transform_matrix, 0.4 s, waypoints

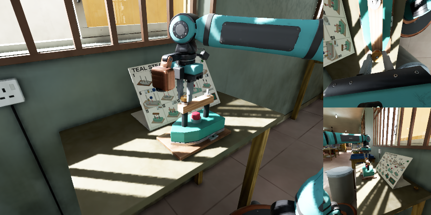R 398 265 195, 0 0 -100, -94 -33 0, 29. Camera -101 584 448, 82 -37 -44, -43 -90 -5
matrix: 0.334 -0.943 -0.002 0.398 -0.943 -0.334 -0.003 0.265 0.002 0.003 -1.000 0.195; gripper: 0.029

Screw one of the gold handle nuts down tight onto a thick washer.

matrix: -0.546 -0.838 -0.001 0.398 -0.838 0.546 -0.003 0.264 0.002 -0.001 -1.000 0.194; gripper: 0.000
